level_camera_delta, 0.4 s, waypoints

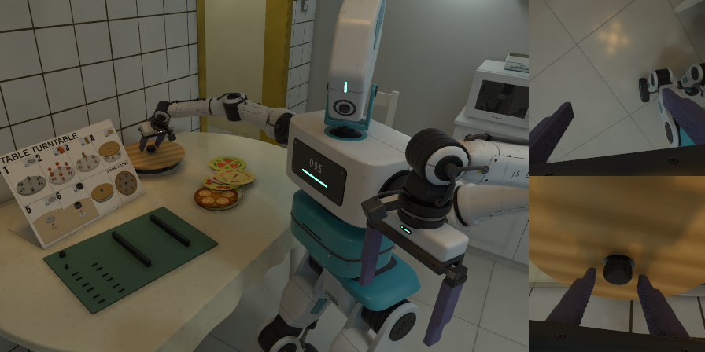R -452 734 1620, -39 78 48, -77 1 -64, 60. L 231 478 489, 0 100 0, -51 0 86, 128. Base. Camera 820, 2 47 88, 100 -5 0

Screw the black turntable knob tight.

R515438481 L500500500 B500500500
